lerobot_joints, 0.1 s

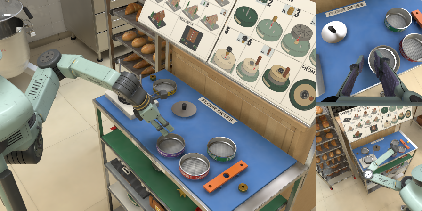R joints -40 99 72 129 99 80 -58, 652 -226 80, 45 -30 -84, -55 -83 0, 28. Torso joints 570. Camera -110 -838 962, 59 50 -63, 65 -76 0
{"j1.pos": -40.3, "j2.pos": 99.0, "j3.pos": 72.0, "j4.pos": 129.1, "j5.pos": 99.3, "j6.pos": 80.4, "j7.pos": -58.3, "grip.pos": 23, "t1.pos": 570.5}

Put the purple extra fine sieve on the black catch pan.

{"j1.pos": -40.0, "j2.pos": 97.8, "j3.pos": 74.5, "j4.pos": 129.5, "j5.pos": 102.0, "j6.pos": 79.2, "j7.pos": -58.8, "grip.pos": 23, "t1.pos": 570.5}
